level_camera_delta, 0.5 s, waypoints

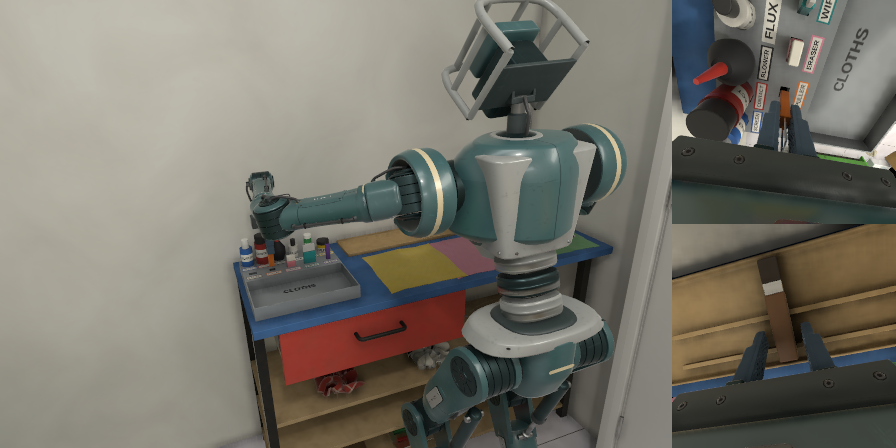R 519 659 1601, -11 94 32, 95 0 31, 40. L -236 575 1257, 0 100 0, 31 0 -95, 11. Base. Camera 685, -2 37 93, 100 6 0

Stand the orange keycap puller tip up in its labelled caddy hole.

R499502501500500500500 L500505500500500500498 B500500500
